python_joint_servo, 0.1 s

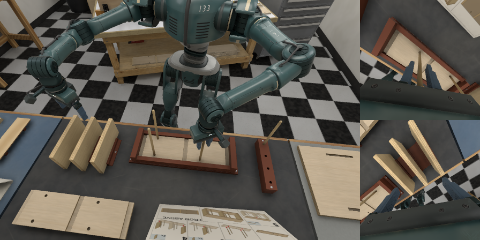R joints 76 42 -65 68 74 -101 34, 567 -331 245, -1 -2 -100, -20 -98 2, 110. L joints 95 36 -111 88 -86 73 -92, 509 191 174, 0 1 -100, 61 -79 0, 30. Torso joints 480. Base. Camera 876 208 803, -57 -18 -80, -31 95 1
right.servo_j([1.328, 0.734, -1.137, 1.193, 1.285, -1.762, 0.592])
right.gripper.move(0.110)
left.servo_j([1.657, 0.635, -1.931, 1.540, -1.495, 1.268, -1.600])
left.gripper.move(0.030)
torso.move(0.480)
base.move(0.000, 0.000, 0.000)

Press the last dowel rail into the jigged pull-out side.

left.servo_j([1.669, 0.639, -1.925, 1.546, -1.488, 1.281, -1.600])
